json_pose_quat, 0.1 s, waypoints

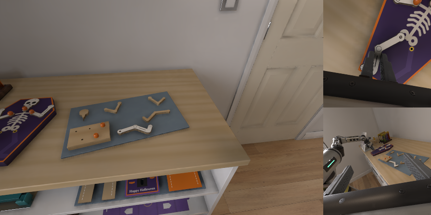R 385 -233 313, 3 100 -7, 99 -4 -11, 110. L 279 600 53, 26 23 -94, 67 -75 0, 14. Camera 124 18 403, 76 17 -63, 21 -98 0
{"right": {"position": [0.385, -0.233, 0.313], "rotation": [0.501, -0.553, -0.479, -0.462], "gripper": 0.110}, "left": {"position": [0.279, 0.600, 0.053], "rotation": [0.062, -0.920, -0.351, -0.163], "gripper": 0.014}}

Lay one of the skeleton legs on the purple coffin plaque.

{"right": {"position": [0.385, -0.232, 0.313]}, "left": {"position": [0.279, 0.600, 0.051], "gripper": 0.000}}
